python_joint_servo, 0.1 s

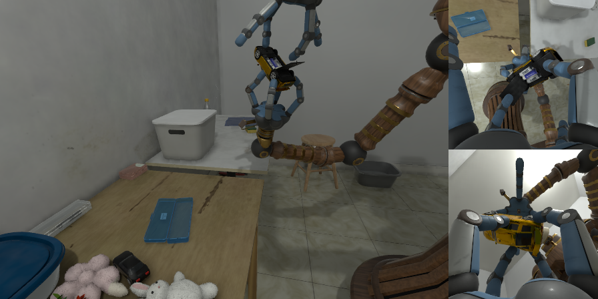R joints 39 28 -63 93 2 79 -27, 591 -90 393, -21 32 92, -97 4 -23, 75, tips 0 -52 175, 50 -11 177, -10 42 174, -42 8 175. L joints 24 103 -62 108 98 -96 -137, 590 -69 476, 24 -26 -94, 66 -67 35, 98, tips 0 69 179, 146 0 158, 0 -49 179, -146 0 158. Torso joints 137. Camera 579 644 433, 24 -91 -35, -97 -24 -4
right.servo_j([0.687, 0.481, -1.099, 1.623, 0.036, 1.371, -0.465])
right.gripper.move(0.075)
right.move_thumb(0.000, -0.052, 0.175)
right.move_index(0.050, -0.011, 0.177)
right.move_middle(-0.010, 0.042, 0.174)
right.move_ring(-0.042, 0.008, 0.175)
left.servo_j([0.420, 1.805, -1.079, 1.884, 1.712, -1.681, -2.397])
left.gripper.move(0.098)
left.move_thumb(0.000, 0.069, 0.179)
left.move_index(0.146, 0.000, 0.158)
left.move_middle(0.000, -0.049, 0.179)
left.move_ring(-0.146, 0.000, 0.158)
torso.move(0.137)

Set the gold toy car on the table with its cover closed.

right.servo_j([0.716, 0.461, -1.106, 1.649, 0.011, 1.315, -0.468])
right.gripper.move(0.061)
right.move_thumb(0.000, -0.026, 0.165)
right.move_index(0.004, 0.000, 0.153)
right.move_middle(0.000, 0.002, 0.152)
right.move_ring(-0.002, 0.000, 0.152)
left.servo_j([0.456, 1.822, -1.033, 1.885, 1.761, -1.716, -2.348])
left.gripper.move(0.126)
left.move_thumb(0.000, 0.077, 0.177)
left.move_index(0.146, 0.000, 0.157)
left.move_middle(0.000, -0.067, 0.179)
left.move_ring(-0.146, 0.000, 0.157)
